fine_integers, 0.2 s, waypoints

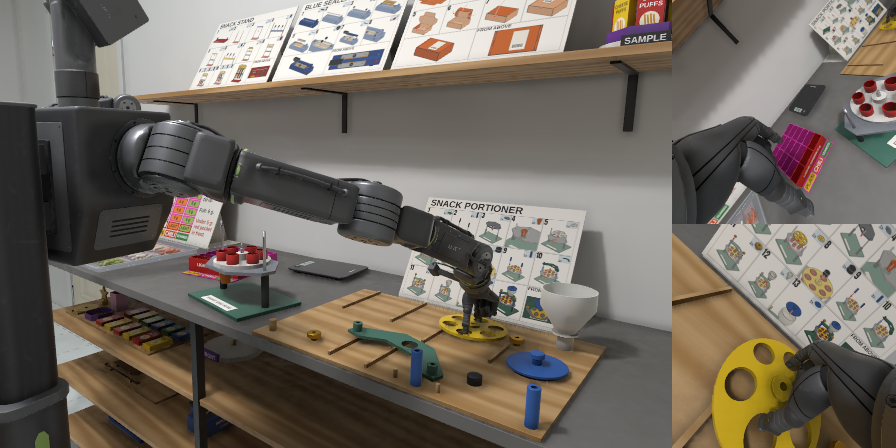R 611 -522 20, -3 5 -100, 99 -10 -4, 46, tips 13 2 105, 12 84 105, 5 36 62, -8 34 55, -18 33 50. L 503 321 331, 0 0 -100, -92 39 0, 54, tips 13 6 104, 12 -85 105, 5 -36 62, -8 -34 55, -18 -32 50. Base. Camera -448 -795 420, 85 50 -16, 51 -86 1
61057,-52198,2019,-22907,-20657,-97,4551,1261,187,10474,1235,8366,10527,522,3632,6193,-804,3377,5515,-1806,3302,4992,50295,32111,33109,-17297,26216,46,5424,1275,609,10443,1234,-8504,10511,532,-3645,6191,-815,-3392,5533,-1759,-3240,5005,0,0,0

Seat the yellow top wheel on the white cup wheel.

61081,-52200,2007,-22902,-20655,-91,2571,1310,1307,10474,1285,7092,10733,522,3631,5895,-804,3378,5217,-1806,3302,4844,50283,32111,33107,-17295,26214,41,5445,1280,621,10440,1237,-8504,10520,533,-3637,6134,-818,-3396,5542,-1787,-3290,4958,1,11,3
